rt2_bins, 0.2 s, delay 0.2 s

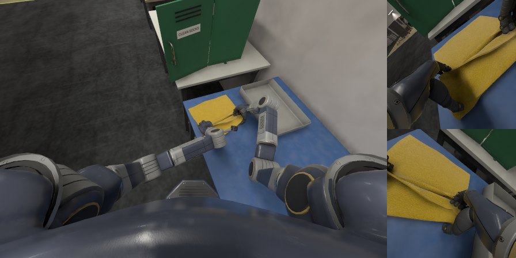R 531 -282 31, -19 2 -98, 93 33 -17, 62, tips 15 10 124, 21 87 125, 4 87 125, -12 85 121, -28 86 109. L 440 -91 19, 6 -7 -100, -94 -33 -3, 96, tips 15 9 123, 21 -104 125, 4 -106 125, -13 -107 121, -28 -104 102. Base. Head 0 62. Camera 97 -1 715, 47 0 -88, 0 -100 0

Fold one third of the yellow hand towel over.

0 131 129 128 128 131 128 121 128 131 128 128 124 128 128 123 128 128 124 128 128 125 128 128 128 128 128 128 128 0 128 128 128 128 128 128 128 128 128 128 128 128 128 128 128 128 128 128 128 128
